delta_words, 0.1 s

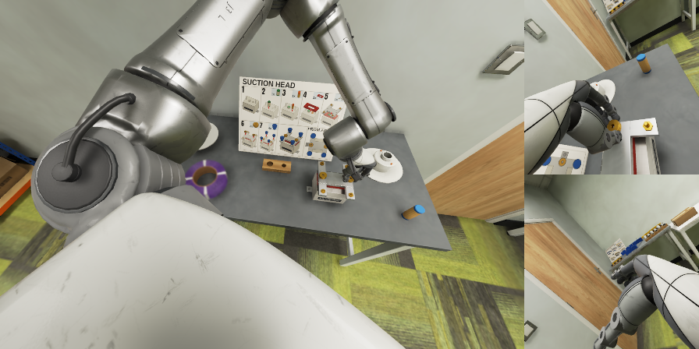R 575 292 -109, 34 17 92, 94 -7 -34, 104, tips 9 -10 133, 25 112 135, 7 113 135, -11 113 131. L 300 504 317, 0 100 1, -96 0 -29, 15, tips 16 -35 133, 26 -66 135, 5 -66 135, -11 -47 60. Base. Head 38 57. Camera 619, 0 84 55, 100 0 0

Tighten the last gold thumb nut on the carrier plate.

R right 2 down 1 near 1 tipaway 0 L right 1 tipnear 1 cw 23 close 14t502468486i497518493m501515493r500500500 B500500500 E499500
